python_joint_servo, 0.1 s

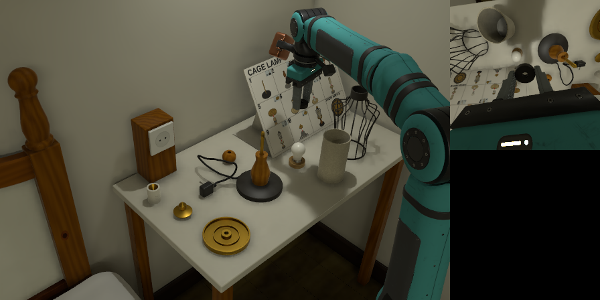R joints 27 0 96 0 84 -34, 597 -269 256, 0 -1 -100, -13 99 -1, 39. Camera -117 668 938, 60 -54 -59, -67 -74 1
arm.servo_j([0.463, 0.003, 1.671, -0.006, 1.464, -0.590])
arm.gripper.move(0.039)

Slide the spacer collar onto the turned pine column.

arm.servo_j([0.349, -0.025, 1.710, 0.003, 1.452, -0.403])
arm.gripper.move(0.029)
